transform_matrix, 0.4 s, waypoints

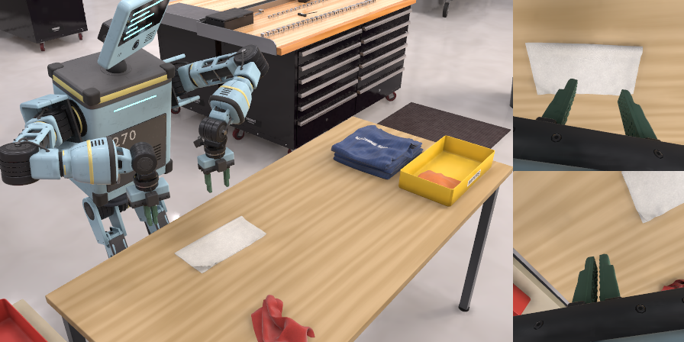R 437 -212 241, -1 0 -100, 33 94 0, 5. L 399 86 203, 0 1 -100, 27 96 1, 54. Base. Camera 1522 -909 1138, -59 62 -51, 73 68 -2
right matrix: -0.943 0.332 -0.011 0.437 0.332 0.943 0.002 -0.212 0.012 -0.002 -1.000 0.241; gripper: 0.005
left matrix: -0.962 0.272 0.000 0.399 0.272 0.962 0.013 0.086 0.004 0.013 -1.000 0.203; gripper: 0.054
base: 0.000 0.000 0.000

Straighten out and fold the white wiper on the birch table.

right matrix: -0.943 0.332 -0.011 0.437 0.332 0.943 0.003 -0.212 0.012 -0.001 -1.000 0.241; gripper: 0.008
left matrix: -0.998 0.062 0.007 0.437 0.062 0.998 0.008 0.047 -0.006 0.008 -1.000 0.114
